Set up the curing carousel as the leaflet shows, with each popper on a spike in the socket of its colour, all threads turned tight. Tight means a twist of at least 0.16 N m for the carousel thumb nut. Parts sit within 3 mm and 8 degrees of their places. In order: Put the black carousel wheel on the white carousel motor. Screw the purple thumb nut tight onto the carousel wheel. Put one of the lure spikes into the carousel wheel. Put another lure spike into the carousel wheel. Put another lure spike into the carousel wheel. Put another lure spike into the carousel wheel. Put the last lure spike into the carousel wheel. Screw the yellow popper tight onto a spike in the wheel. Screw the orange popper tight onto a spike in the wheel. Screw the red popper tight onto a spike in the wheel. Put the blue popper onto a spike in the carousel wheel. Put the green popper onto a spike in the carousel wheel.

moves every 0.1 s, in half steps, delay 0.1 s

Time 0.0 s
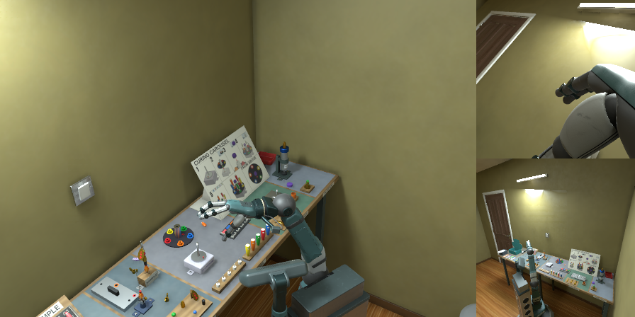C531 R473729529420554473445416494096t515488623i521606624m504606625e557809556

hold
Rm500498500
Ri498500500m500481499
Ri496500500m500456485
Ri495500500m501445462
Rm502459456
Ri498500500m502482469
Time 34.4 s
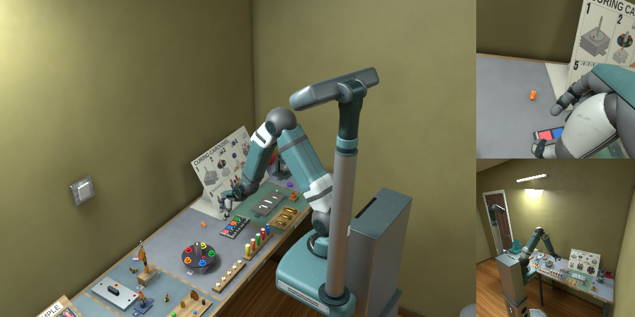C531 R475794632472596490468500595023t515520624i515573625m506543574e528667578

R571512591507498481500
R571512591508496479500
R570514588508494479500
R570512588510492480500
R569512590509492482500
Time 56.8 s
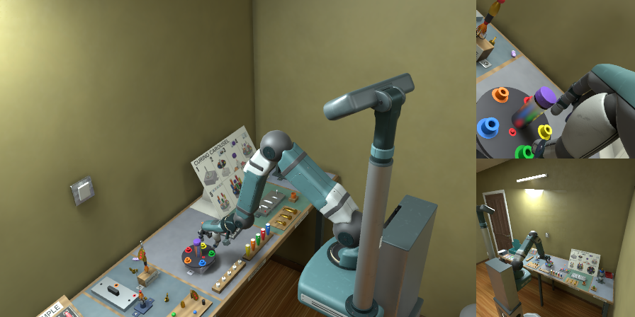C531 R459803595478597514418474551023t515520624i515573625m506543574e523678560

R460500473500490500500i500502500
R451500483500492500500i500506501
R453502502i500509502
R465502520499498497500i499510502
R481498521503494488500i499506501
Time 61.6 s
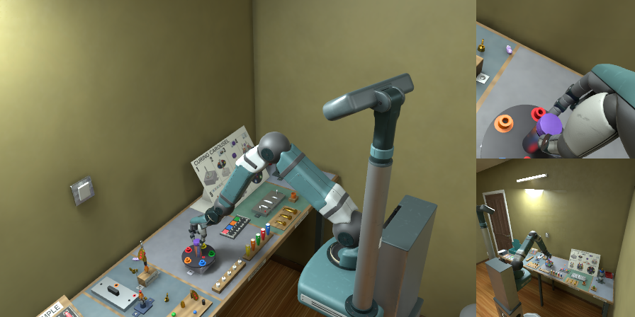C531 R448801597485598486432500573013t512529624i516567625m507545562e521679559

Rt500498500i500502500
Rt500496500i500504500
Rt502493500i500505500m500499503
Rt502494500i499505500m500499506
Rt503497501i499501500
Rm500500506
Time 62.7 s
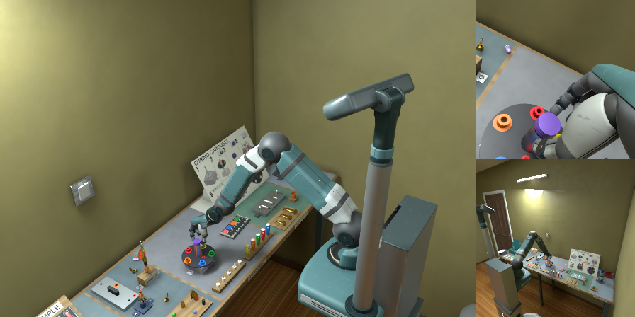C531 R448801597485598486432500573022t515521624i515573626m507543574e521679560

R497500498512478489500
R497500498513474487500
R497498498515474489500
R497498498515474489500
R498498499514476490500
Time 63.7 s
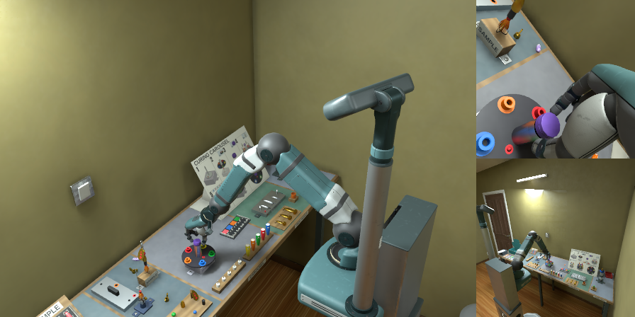C531 R448801597504600509408500539022t515521624i515573626m507543574e520679558

hold
R500500500500500500500
hold
Rt500504500i500494500
hold
Rt500504500i500494500
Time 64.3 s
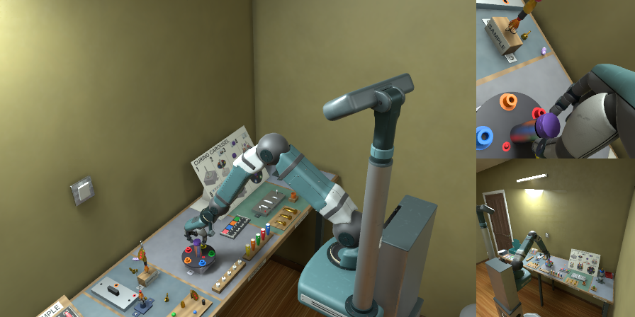C531 R448801597505599513406500533021t515522624i515571626m507543574e520679558

Rt500504500i500499499
hold
Rt500504500
Rt501506498i501490498
Rt501514496i502481495m500500497
R500498500499502502500t502521493i503475492
R502498501493510503500m500500497
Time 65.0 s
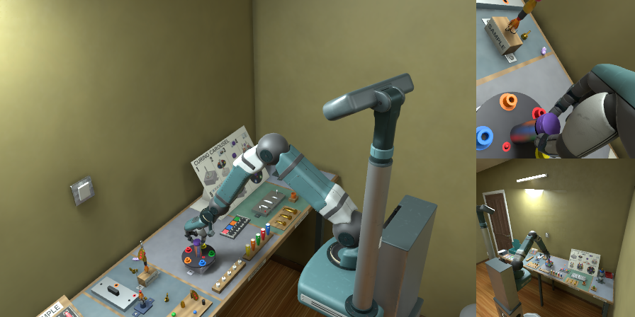C531 R448802597505599513406500533013t515528624i515567625m507543572e520679558

R502498504488518504500m500500497
R502498504485522507500m500500497
R502498504485524507500i504478493m500500497
R504498505485524507500
R504498505487524508500t506521493m500500497
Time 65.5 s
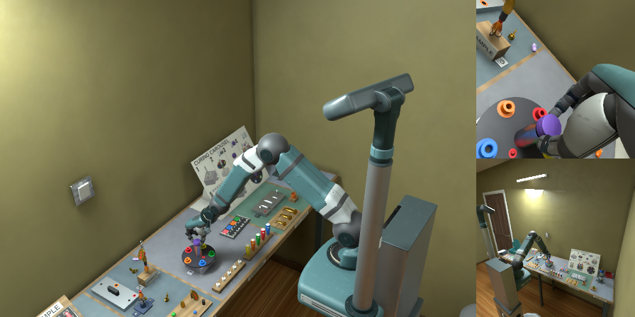C531 R447801597501600501413500549012t512528624i516566625m507543568e520679558

R505500503486524510500
R507500505486524510500t508522493m500500497
R507500505486524510500
R507500505488524511500t510521493m500501498
R507500505488522511500
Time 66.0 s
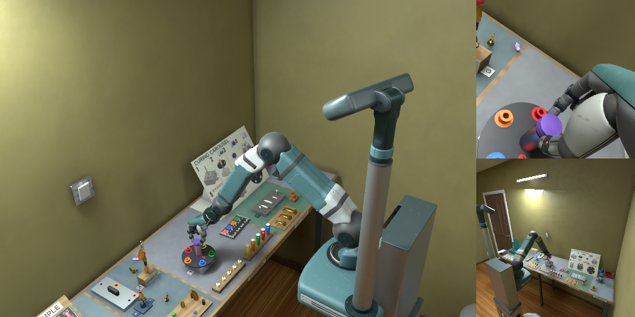C531 R448802597491599490424500565012t510528623i517566625m507543564e521679559

R507500505489522512500
R505498503493514507500
hold
Rt512520494m500501500
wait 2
Rt507510498i500489497
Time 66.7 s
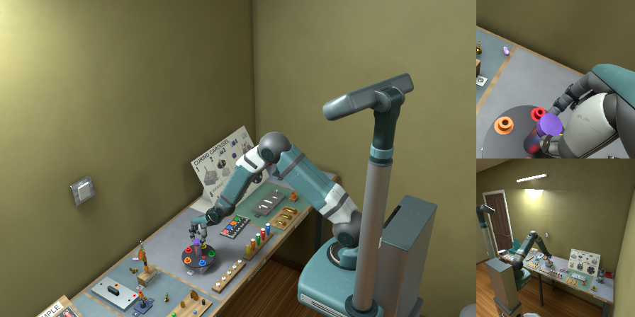C531 R448802597482597485434500575012t510529623i517567625m507545563e521679559

Rt500501500i500500501m500499500
Rt500498500i500502500
Rt500496500i500504500
Rt500496500i500504499
Rt500497500
Rt502497500i499501500m500499504
Rt504497501m500499507
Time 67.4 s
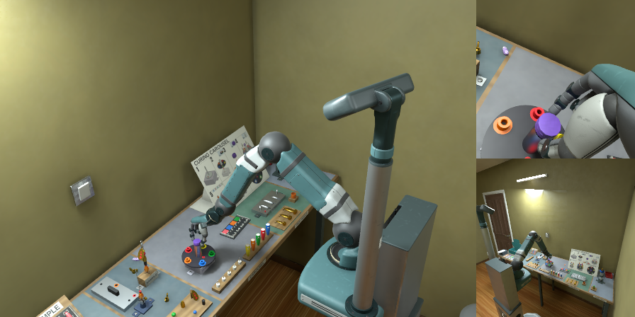C531 R448801597482597485434500575019t509525623i517571626m507544563e521679560

Rt504498501m500499507
Rt503499501i499500500m499500506
Rt502500500m499500505
hold
hold
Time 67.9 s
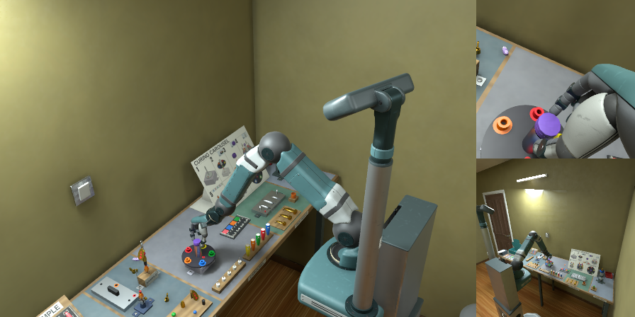C531 R448801597482597485434500576021t514521624i516572626m506543572e521679560

R500478500501498498500t501505500i500494500
R501456498502494497500
R506452487507486493500
R512460479511478491500t500502500i500496499
R520482468513474487500t500507499i500491498m500501498
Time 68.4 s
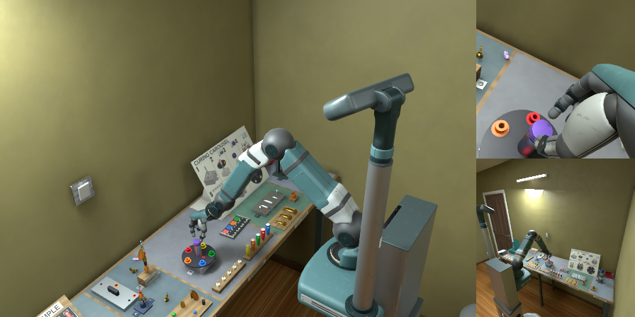C531 R449794596486598486430500572014t515526624i516567626m506543574e525674557

R525502459513470487500t500501500i499500500m500501500
R526518455515470489500
R525526456515468489500
R525528456517468490500
R525528456517468492500
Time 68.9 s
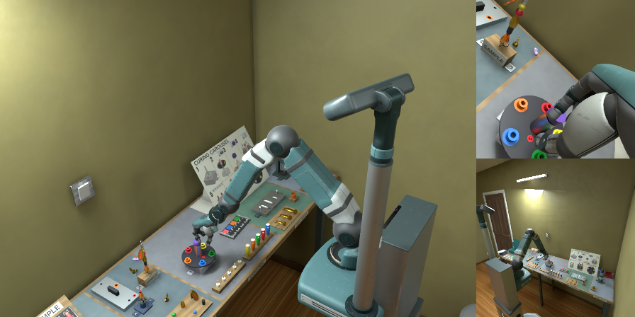C531 R456795586499600498413500550012t515528624i515566625m506544574e527670553

R525528456517468492500
R525528459517468492500
R527528458518468495500
R528530456518468495500
R528530456519468496500
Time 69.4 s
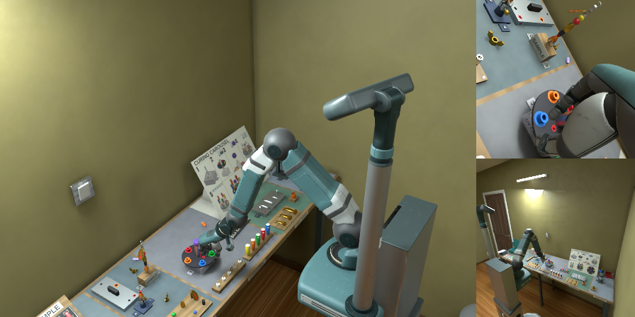C531 R463803576503599516402500521012t515528624i515566626m506544574e524671549

R528530456518468498500
R529532454519470501500
R532532454519470501500
R532532454519470501500
R528530459516474501500
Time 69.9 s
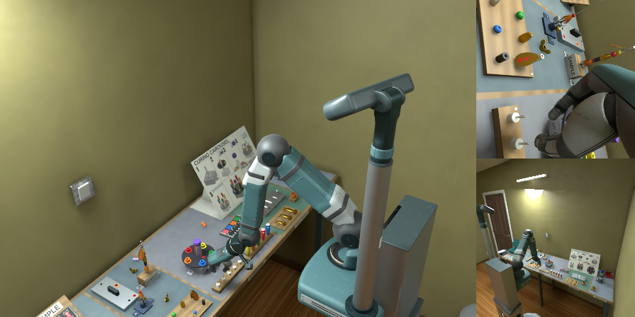C531 R471811565497594535400500491012t515528624i515566626m506544574e519674546

R517518475511484502500
R507506490
hold
hold
hold
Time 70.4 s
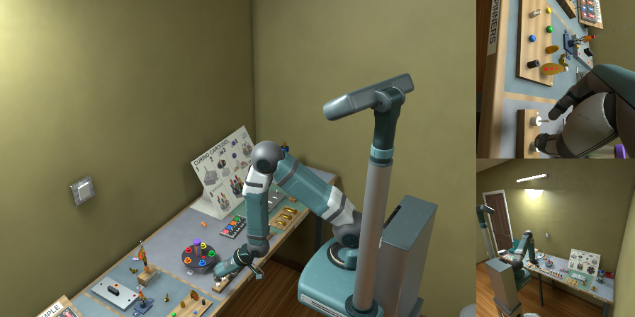C531 R475815559491590542402500479012t515528624i515566626m506544574e515678544

hold
R483498508
R468498515500502500500
R471504514
R482512509
R489526505
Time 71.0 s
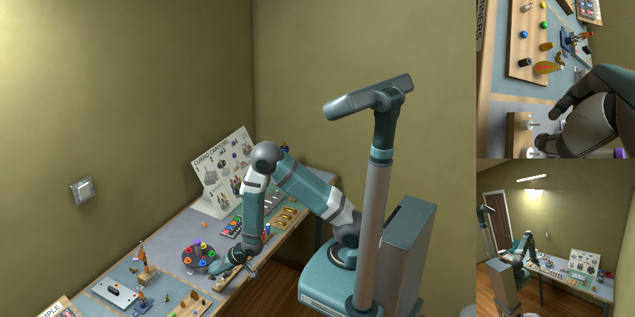C531 R470816562491591541402500480012t515528624i515566626m506544574e515679545

R496536502
R499538502
R500532500
R500518500
hold
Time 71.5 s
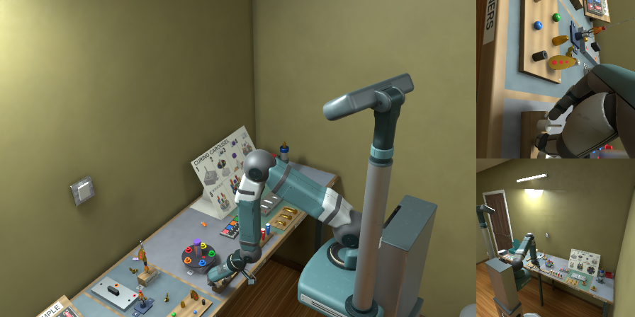C531 R469824562491591542402500480012t515528624i515566626m506544574e509687547

hold
hold
Rt500504500i500495500
hold
Rt500504500i501494500
Rt500504500i501494500
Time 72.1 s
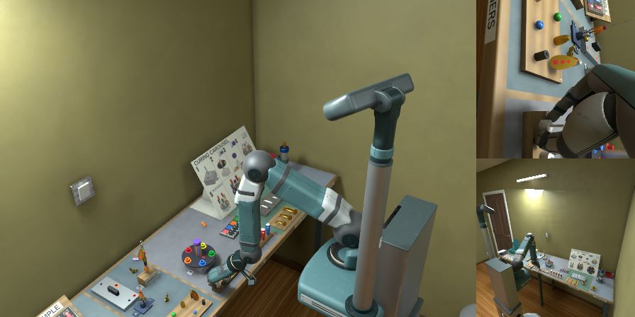C531 R469824562491591542402500480007t515531624i515562626m506544574e509688547

Rt500504500i501494500
Rt500504500i500499499
Rt500501500i500495499
Rt500505498i501490497m500500499
Rt501510496i502486495m500500497
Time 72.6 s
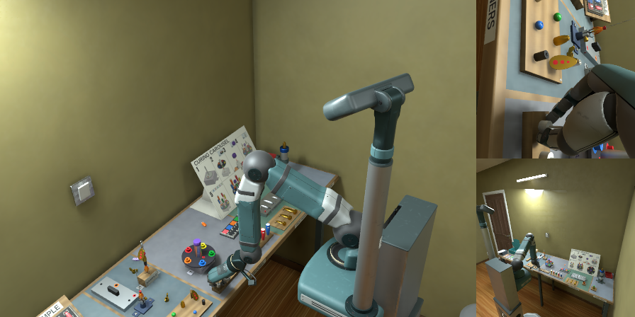C531 R468824562491590542402500480003t515534625i516559626m506544574e509688547

Rt501512496i503485495
R503490499m500500497
R503470499m500500497
R494452505m500500497
R481444516500502500500m500500497
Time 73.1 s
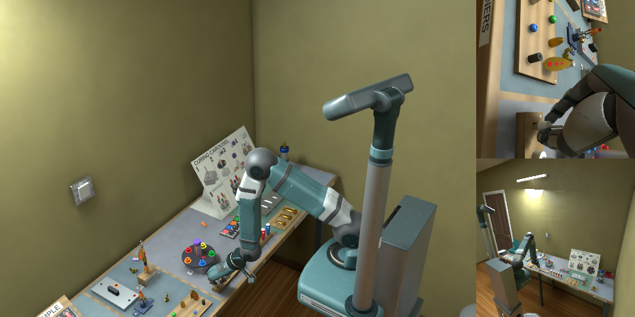C531 R468820562491591542402500480002t515534624i517558626m506544569e510685546

R463448533498506499500
R441452551498508499500m500500497
R425456563500508500500
R421460569500508500500t502512496m500500497
R422466568500506500500
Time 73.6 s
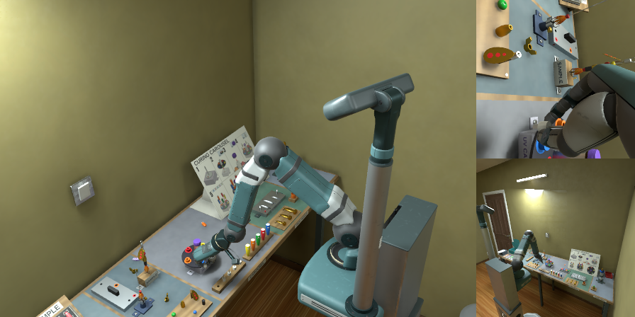C531 R454807574494591541401500486002t515534624i517557626m506544565e517677547

R429472561502506501500m500501498
R443484551
R459506535500504500500
R475522522
R489532509
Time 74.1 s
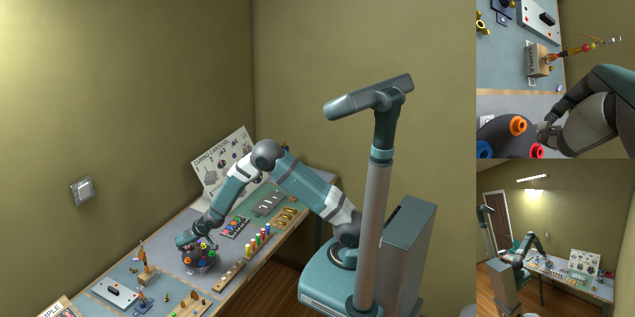C531 R438804588496591541400501490003t515534624i517557626m506545563e515681552

R498528503
hold
hold
hold
hold
R498510499
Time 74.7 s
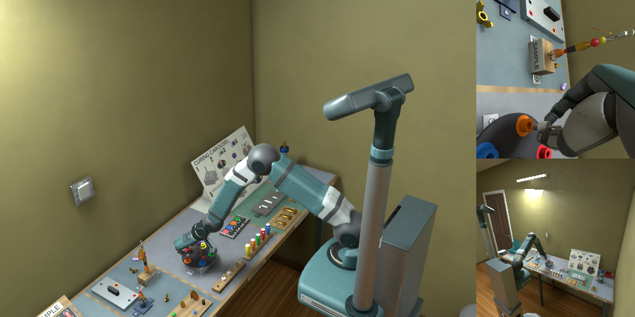C531 R438808589496591542400500490003t515534624i517557626m506545563e513685553

R498518499
R498520499
R500516500
R500510500
hold
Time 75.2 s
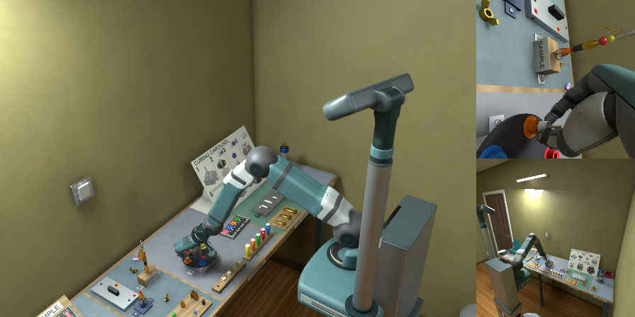C531 R437812588496591542400500490003t515534624i517558626m506545563e511688554

hold
hold
Rt501506499i500493498
R502502501t500501500i500499500
Rt500498500i500502500
R500498500t500496500i500504500
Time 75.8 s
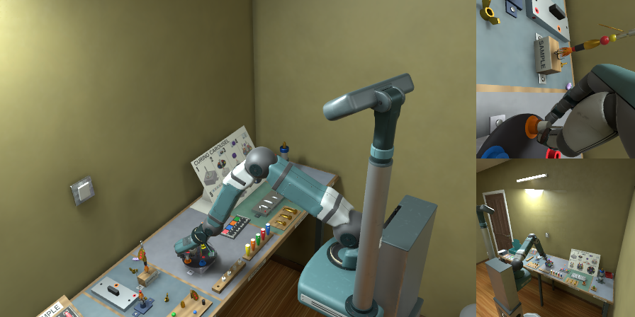C531 R437813588496591542400500490004t515533624i516558626m506545563e511689554

R500478500t500493500i499509499m500500502
R501460498t500493500m500498506
R507452497t500498500i499505499m500499504
R515458493i499501500m500498505
R533476484m500498504
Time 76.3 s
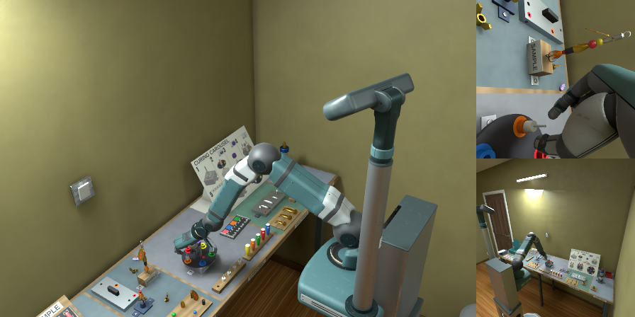C531 R438806588496591542400500490015t515526624i516567625m506544568e514683553

R552494473500498500500m500499504
R571512464i500499500
R583526457500498500500m500501502
R590532453
R592534454500498500500m500501502
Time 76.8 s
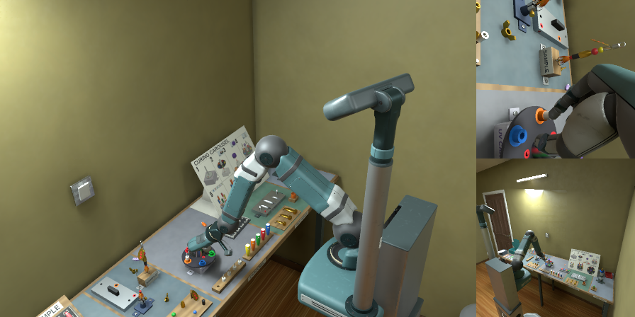C531 R453805580495591542401500489013t515527624i515567626m506543572e519676550

R582538459
R567546466
R541550479
R518552491
R507546497
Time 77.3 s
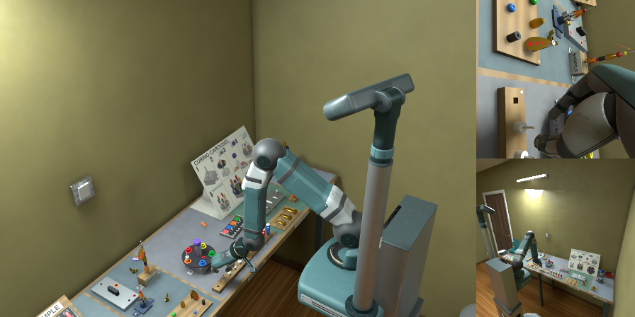C531 R473816570494591542401499488013t515527624i515567626m506543574e515680550

R503538499
R500520500
hold
hold
Rt500505500i500494500
hold
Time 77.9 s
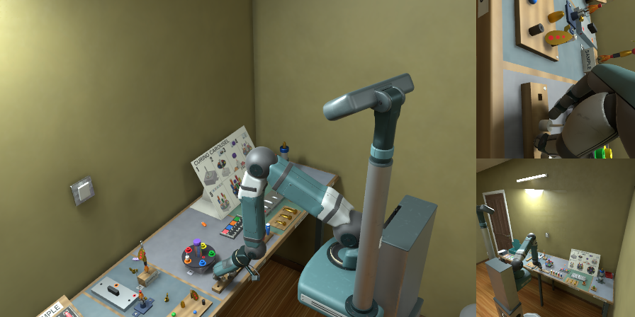C531 R474824570494591542401500488013t515527624i515567626m506543574e511687552

Ri500494500
Rt500504500i501494500
Rt500504500i501494500
Rt500504500i500499499
Rt500502499i501495498
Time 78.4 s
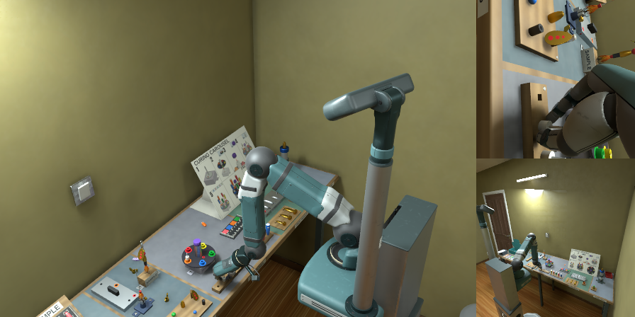C531 R474824570494591542401500488004t515533624i516560626m506543574e511687552

Rt500506498i501490497m500500499
Rt501511496i502485495m500500497
Rt501512496i502485495
R500498500t501512496m500500497
R500482500m500500497
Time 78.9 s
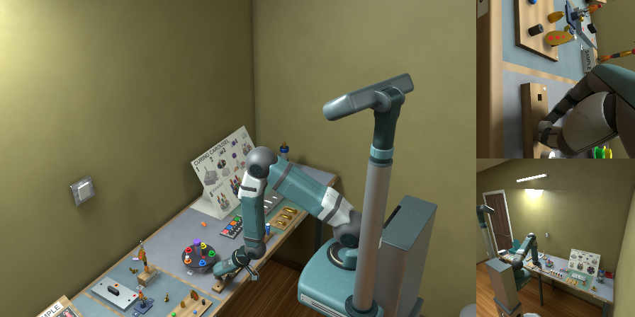C531 R474824569494591542401500488002t516535624i516558626m506544572e511687552

R499462502m500500497
R489452509m500500497
R472448520t501510497i502489496m500500497
R449448535500502500500t500507498i501493498m500500497
R434448547500504500500t500505498i501494498m500500497
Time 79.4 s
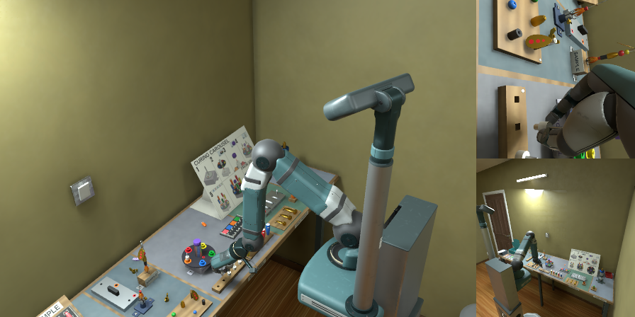C531 R471815572495591542401500488002t515534624i516558625m506544567e516679550

R434454547500504500500m500501498
R440462541
R454480532500502500500t501508498i501493498
R470498523500502500500t501507499i501495499
R485516511
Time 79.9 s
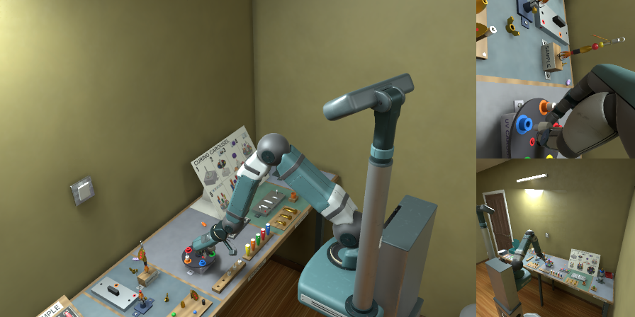C531 R456804582496591542400500491004t515533624i516558625m506545565e520676551

R495526504t501506499i501494498
R497518501i501493498m500499501
hold
hold
hold
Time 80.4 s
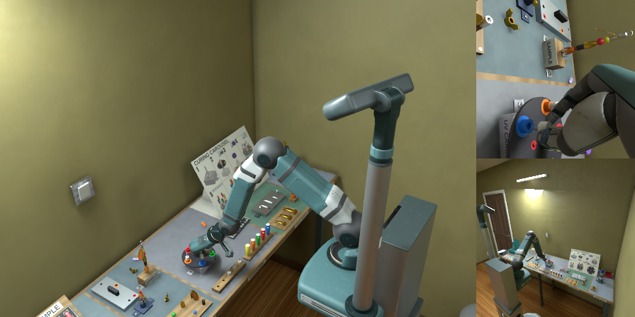C531 R452808584496591542400500491003t515534624i516558626m507544565e517679552

hold
R500508500
R497516501
R497520501
R500518500
R498510499
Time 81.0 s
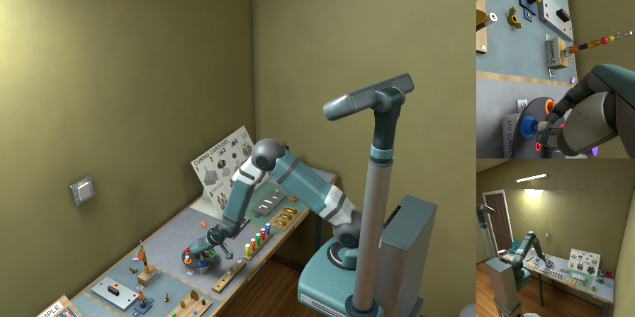C531 R452811584496591542400500491003t515534624i516558626m507544565e515681553

hold
R498502499
hold
hold
hold
